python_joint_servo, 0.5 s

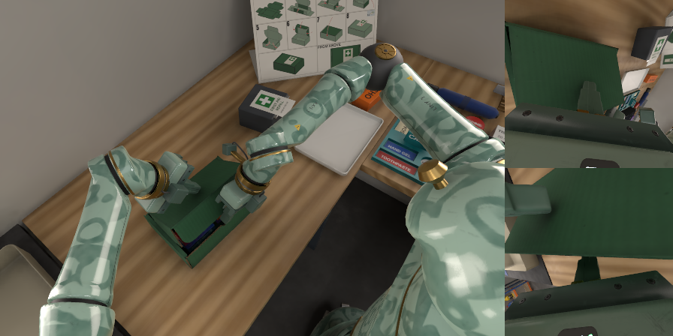R joints 114 29 -102 112 -113 64 74, 504 -3 90, 24 42 -88, -2 -90 -43, 0. L joints 116 20 -101 73 -74 77 17, 586 5 144, -6 -54 -84, -10 -84 54, 0. Torso joints 228. Base. Camera 261 198 724, 36 -44 -82, -80 -60 -2
right.servo_j([1.994, 0.502, -1.773, 1.955, -1.970, 1.113, 1.286])
right.gripper.move(0.000)
left.servo_j([2.016, 0.358, -1.758, 1.279, -1.287, 1.348, 0.290])
left.gripper.move(0.000)
torso.move(0.228)
base.move(0.000, 0.000, 0.000)

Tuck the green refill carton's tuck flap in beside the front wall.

right.servo_j([2.032, 0.500, -1.819, 2.069, -2.223, 1.114, 1.450])
left.servo_j([1.994, 0.381, -1.765, 1.336, -1.298, 1.308, 0.323])
